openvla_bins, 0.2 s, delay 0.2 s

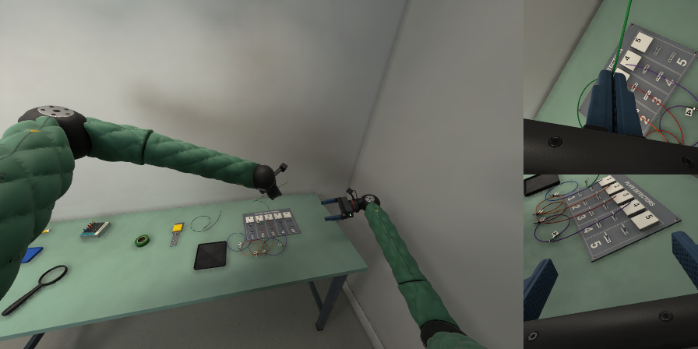R 330 187 909, -93 22 29, 14 -51 85, 110. L 55 66 782, 25 27 93, 47 81 -36, 1. Base. Camera 758, 0 -86 -52

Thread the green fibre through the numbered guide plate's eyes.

128 128 128 128 128 128 255 150 134 122 100 116 106 9 128 128 128
